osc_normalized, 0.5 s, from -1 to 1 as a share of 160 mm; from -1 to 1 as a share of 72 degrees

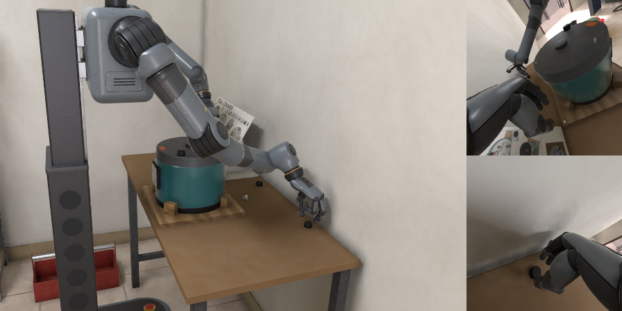R 618 -224 44, 0 0 -100, 57 -82 0, 34, tips 17 21 124, 26 72 125, 6 72 125, -13 40 67. L 409 248 202, 0 0 -100, -17 99 0, 29, tips 17 -24 123, 26 -70 125, 6 -69 124, -13 -40 67. Base. Camera -116 -1300 682, 36 87 -33, 93 -37 5

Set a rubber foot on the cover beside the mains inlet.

[0.016, 0.007, -0.141, 0.000, 0.000, 0.000, 0.28, 0.000, 0.000, 0.000, 0.000, 0.000, 0.000, 0.000, 0.000, 0.000, 0.000, 0.000, 0.000, 0.000, 0.000, 0.000, 0.000, 0.000, 0.000, 0.39, 0.000, 0.000, 0.000, 0.000, 0.000, 0.000, 0.000, 0.000, 0.000, 0.000, 0.000, 0.000, 0.000, 0.000, 0.000]
